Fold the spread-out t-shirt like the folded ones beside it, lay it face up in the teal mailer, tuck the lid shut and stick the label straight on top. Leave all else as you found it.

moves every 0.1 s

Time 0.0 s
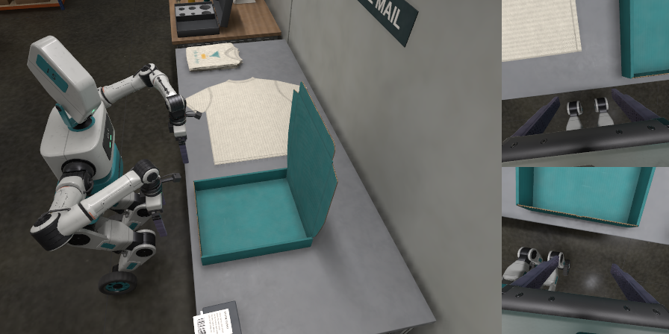C548 R416761417500600500520500402128e359703370 L423767511500600500521500402128e385710575

hold
B500500502
B500500507
B500500515
B500500523
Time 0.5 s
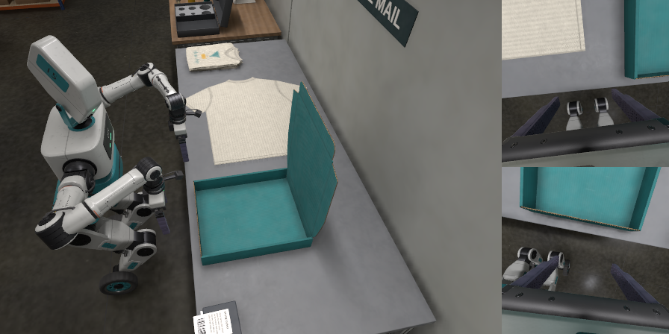C548 R418761421500600500523500403128e361703371 L422767514500600500524500403128e383710576

L500500501 B500500530
R500500501 B500500536
B500500543
B500500550
B500500555
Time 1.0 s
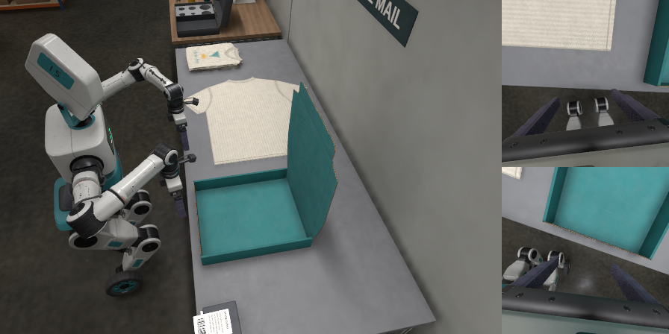C548 R429761439500600500539500408128e380702379 L418767532500600500539500408128e370710586

R501500501 B500500560
B500500565
L500500501 B500500570
B500500573
B500500576
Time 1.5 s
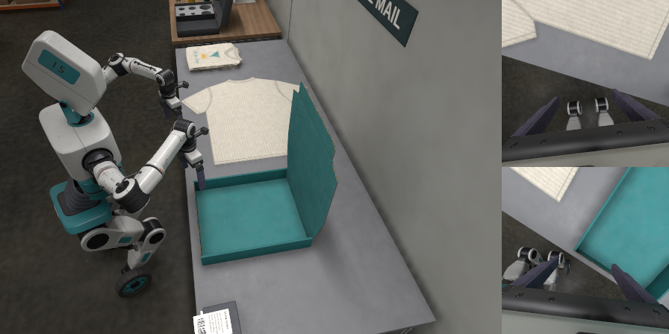C548 R439761471500600500562500421128e407702400 L404767558500600500562500422128e344710597

B500500579
L499500500 B500500581
B500500582
B500500582
B500500581
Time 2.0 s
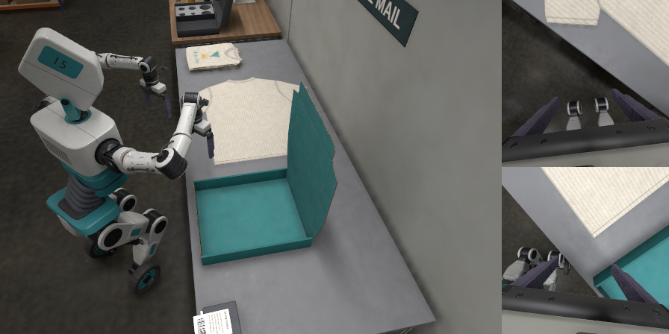C548 R440761511500600500583500444128e431702433 L379767582500600500583500445128e311710601

B500500580
B500500579
B500500577
B500500574
B500500570
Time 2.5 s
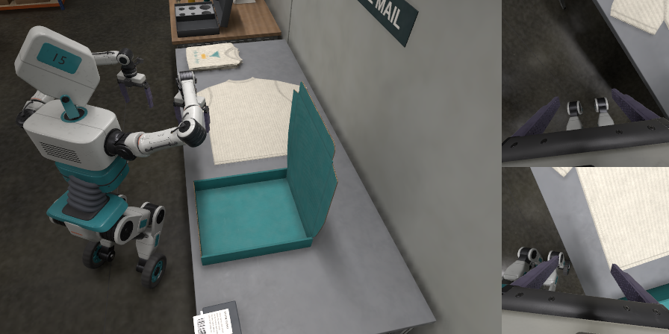C548 R429761547500600500596500471128e444702471 L350767598500600500596500472128e279710595

B500500566
L501500500 B500500561
B500500556
B500500550
B500500544
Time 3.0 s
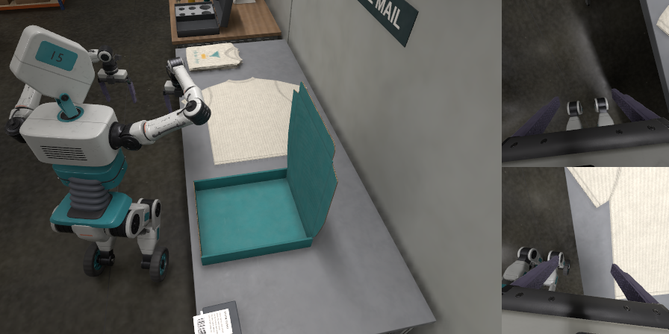C548 R415761571500600500600500493128e445702501 L327767603500600500600500493128e257710585

R500500499 B500500537
R501500499 B500500531
B500500524
L501500500 B500500516
B500500509
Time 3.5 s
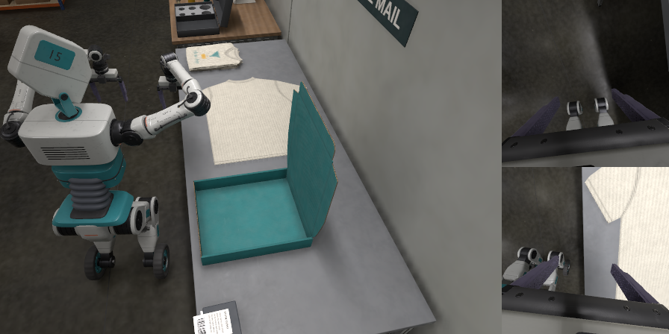C548 R407761580500600500600500502128e444702515 L317767604500600500600500503128e247710578

B503500503
B511500500
R500500500 B524500499
L500501501 B537500500
B548500500
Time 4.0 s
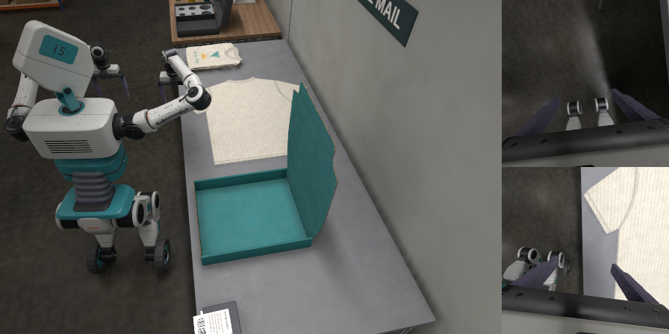C548 R407761592500600500600500503128e444703525 L316767616500600500600500503128e247710587

R500501501 B555500500
B559500500
B561500501
B559500501
B554500500
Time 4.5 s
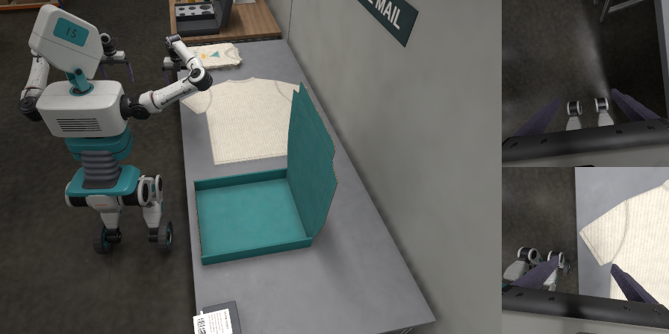C548 R406761626500600500600500503128e443703558 L315767649500600500600500503128e246710619

B546500500
B536500500
B523500500
B510500500
B501500497
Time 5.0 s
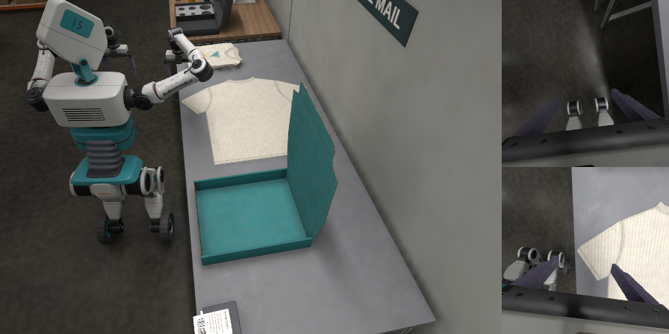C548 R405761640500600500600500503128e442703575 L315767663500600500600500503128e245710637

B499500491
B500500483
B500500476
R501500500 L501500500 B500500469
R501500499 B501500462
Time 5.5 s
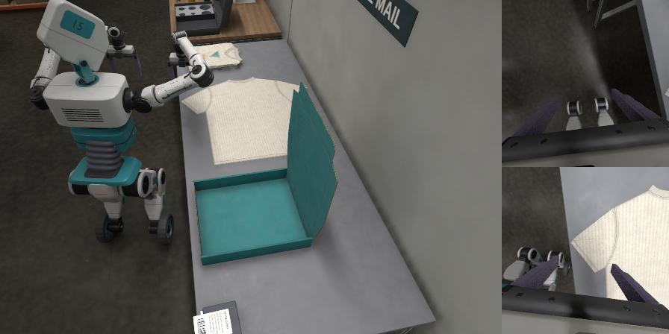C548 R413761630500600500600500494128e444703565 L325767662500600500600500494128e252710641

B501500455
B500500449
R500500499 B500500444
B500500439
L501500500 B500500434
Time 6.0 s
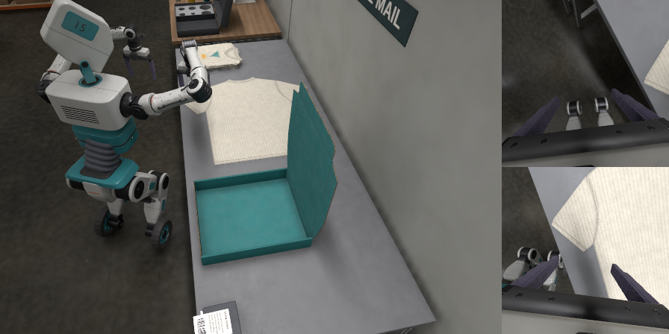C548 R427761607500600500596500473128e444703538 L348767657500600500596500473128e271710651

B500500429
R500499499 B500500426
B500500423
B500500421
B500500419
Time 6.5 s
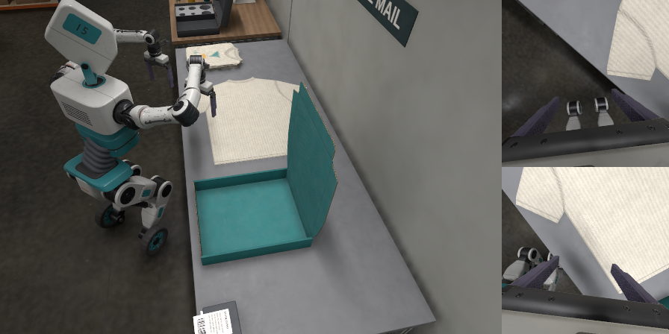C548 R438761571500600500584500446128e434703501 L377767642500600500584500446128e301710659

B500500418
B500500418
B500500419
B500500420
B500500422
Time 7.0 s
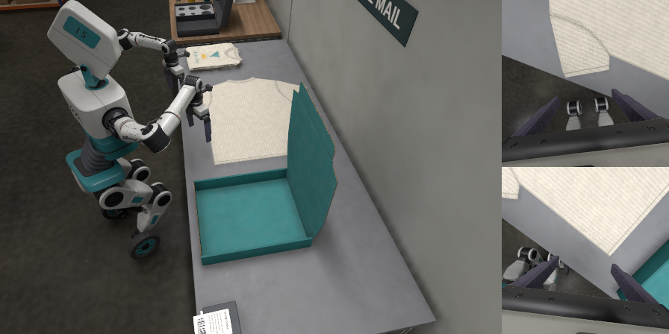C548 R438761531500600500563500422128e412703465 L401767617500600500563500423128e335710657

B500500424
B500500427
B500500431
B500500435
B500500440
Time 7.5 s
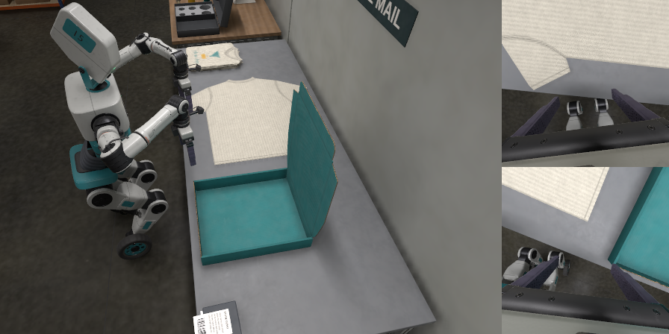C548 R427761499500600500540500408128e384703441 L416767591500600500540500409128e363710647

B500500446
L500500501 B500500452
B500500458
B500500464
R501500501 B500500471
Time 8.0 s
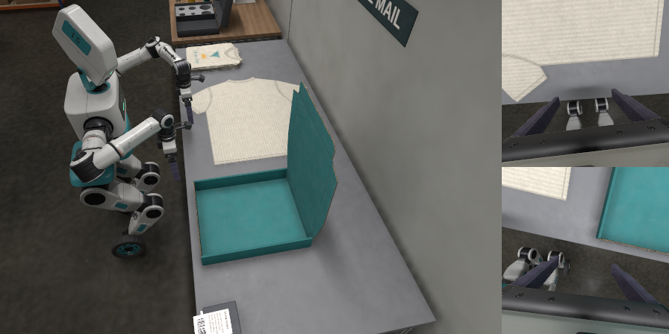C548 R417761480500600500524500403128e363703430 L421767574500600500525500403128e379710637

B500500479
B500500486
L500500501 B500500493
hold
hold
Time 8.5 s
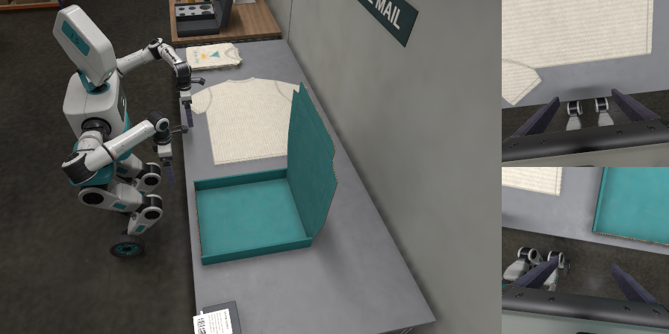C548 R414761477500600500521500402128e357703429 L421767570500600500521500402128e383710634

hold
hold
R503501503500503500460 L500498505501500500500
R506503506500506500460 L499496512502499500500
R509504510500509500460 L499494519502499500500
R512504513500512500500 L499492525503499501500
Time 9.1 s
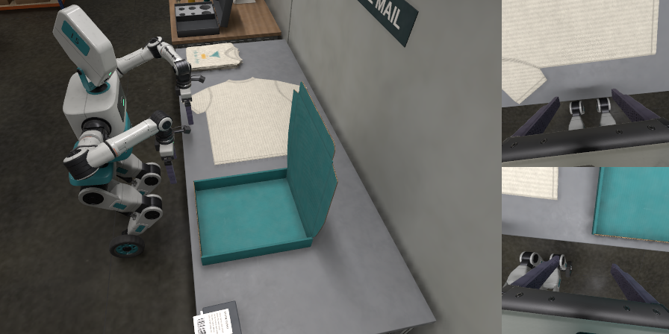C548 R417762479500600500512500401126e360699431 L421765575500600502522502403128e382709637

R516505516500516500460 L499490531505498501500
R518507518500518499465 L499490534505498501500
R518507518501518499500 L499489535505498501500e489489515
R518507518501518500500 L498488536505498501500e486482514
R518507519501518500500 L498488535506498501500e485482512
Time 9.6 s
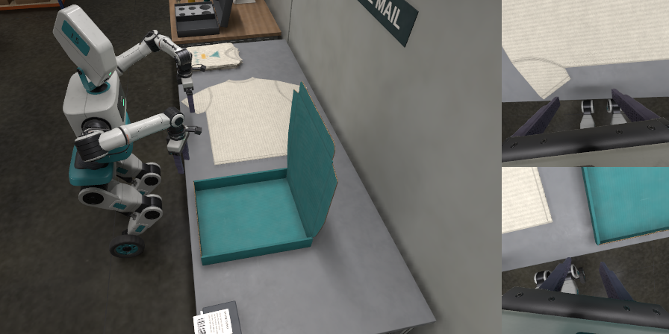C548 R426766489499600500479500402069e369689442 L420759593498599511525511404128e376704645

R519507519500517499500 L499489535506498501500e484482511
R518507519500517499500 L499489536505498501500e484483510
R518507519500518499500e518497518 L498488535505498501500e484484509
R518507518500518499500e520503514 L498488535505498500500e486488509
R518507518501518499500e520506513 L499488535506498500500e486488508
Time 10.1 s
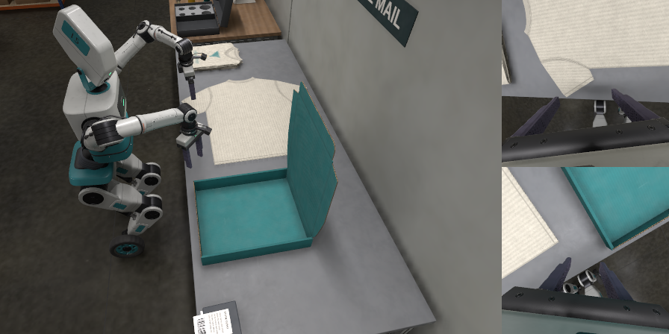C548 R436770499500600499447499415069e380686454 L420753613497598520529520406128e368695651

R518507518501518499500e519507514 L499489536506498501500e486487506
R518507518500518500500e520508515 L498489535505498501500e485486504
R518507518500518500500e520509515 L498488536505498501500e486487504
R518508519501518499500e518509515 L499488535505498501500e489492505
R518508519501518499500e517510515 L499488535506498500500e491497507
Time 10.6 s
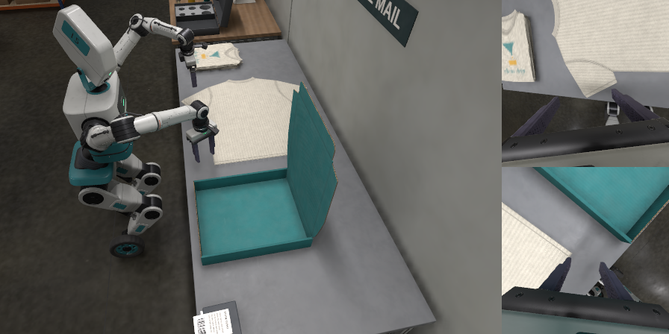C548 R447774510500600500421500438069e391690462 L419746633494595529532530410128e360689654

R518507518500518500500e518511516 L498488536506498500500e492498507
R518507518500517500500e517512516 L498489535505498501500e493498507
R518507518500517499500e518518512 L498489535505498501500
R517506516500516499500e518525507 L499489531505498500500
R514506514500514499500e517527505 L499491527505498501500
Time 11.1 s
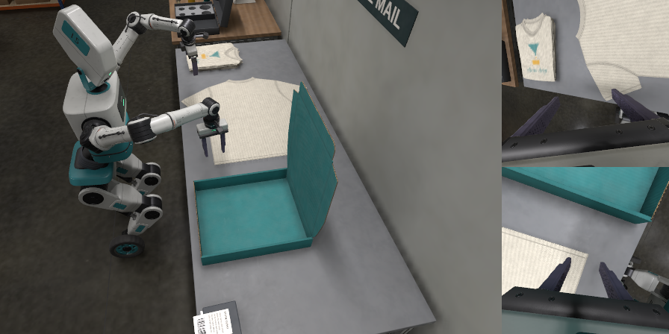C548 R456777519499600500405499468069e401700470 L418740652492592538535538414128e356688658

R511505511500510499500e513524503 L499493520504499501500
R508503507501507499500e509517502 L499495514
R503501504e504509500
R501500501500501500500 L500499502
L500500500501500500500
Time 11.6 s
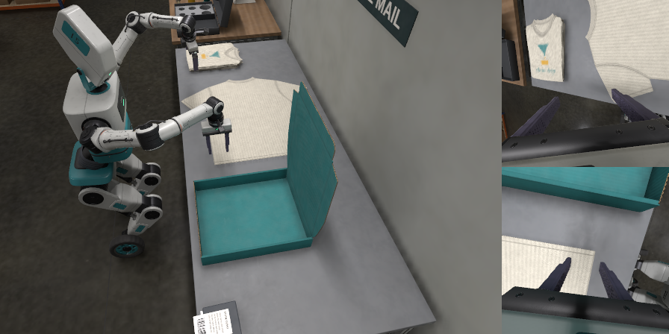C548 R460779523500600500402500479069e405708471 L418738659491591541535541416128e355688659

hold
R499501500 L500501500
R500505500e500506499 L500505500e500505500
R500513500e500514499 L500513500e500513500
R500520500e500519500 L500520500e500519500
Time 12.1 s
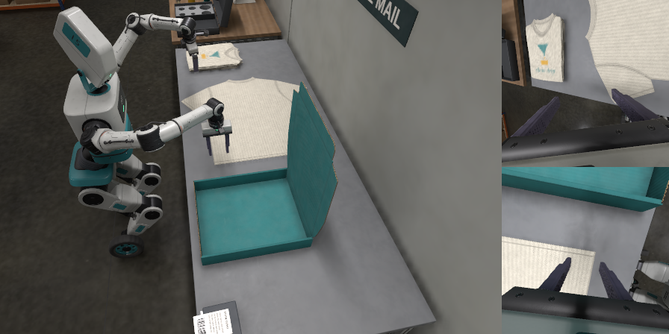C548 R460782523500600500402500479069e406711471 L418741659491591542535542416128e355691659

R500521500e500520500 L500521500e500521500
R500516501e500518500 L500516500e500518500
R500508500e500510500 L500509500e500510500
hold
R500500500
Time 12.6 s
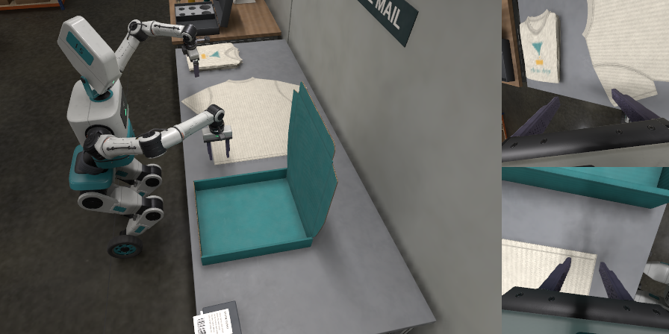C548 R460789523500600500402500479069e405718471 L418748659491591542536542416128e355698659

hold
hold
R500500500500500500474 L499500499499497499460
L498500497498495498460
L497501496498492498460
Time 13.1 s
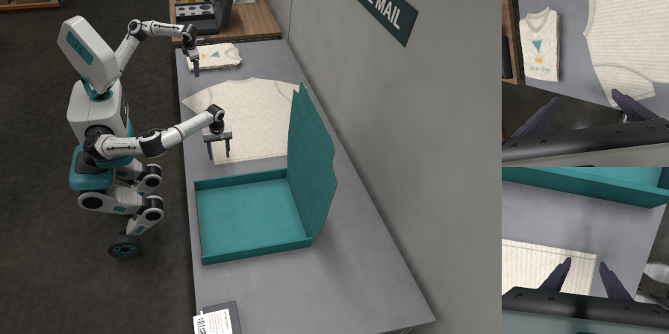C548 R460789523500600500402500479069e406718471 L417748658491591540539540417124e355698659

L496503495497489497460
L495505493496487496460
R500501500 L494507492495486496460
R500501499 L494509492495485496471
R500501499500501500500 L494511492495484496500
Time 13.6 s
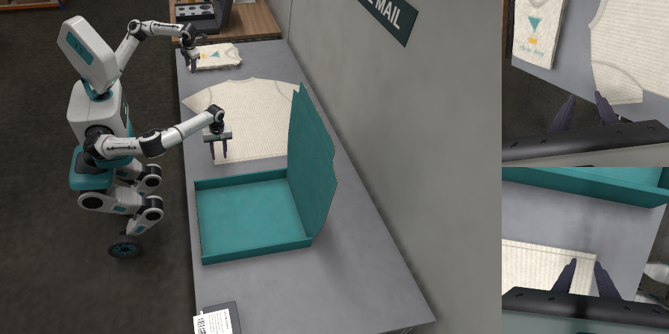C548 R460789523500600500402500479043e406718471 L414751654488595530562531427046e353700661

L495512492496484495500
R500501500 L495513492496485495500e493502507
L495515492495485496500e492502508
L496516493495485496500
R500501500 L496517493495485496500
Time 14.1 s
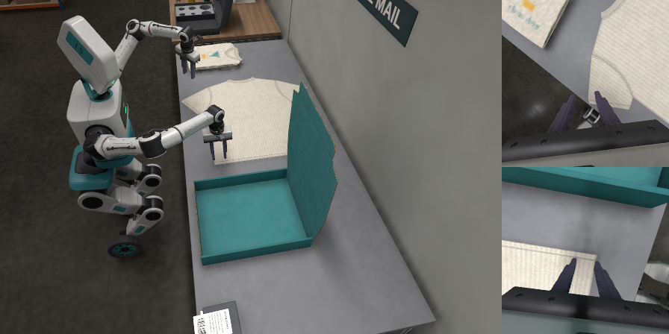C548 R460789523500600500402500480043e405718471 L412759650489598519583519447046e350702666

R499502500 L496518492495485495500
R499502499500501500500 L496519492495484495500
L496519492495484496500
R501501500 L497520493495485496500
R501502500 L497521493495485496500
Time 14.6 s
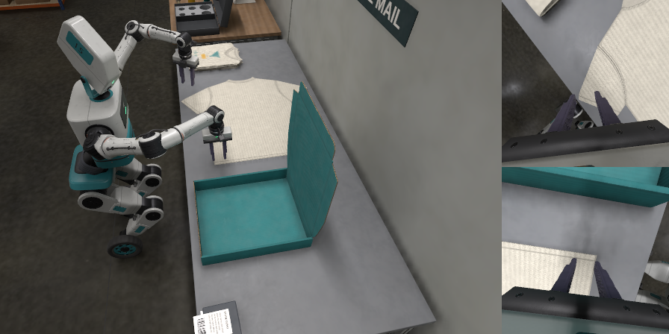C548 R460790522500600500402500481043e405718471 L410769646494600507596508473046e346706672

R500502500 L497522493495485495500e489507510
R499502500 L497522493496485495500
R499502500 L497523493497484497500
R500503500 L497526494498484499500
R501504500 L498527495499486499500e502515507
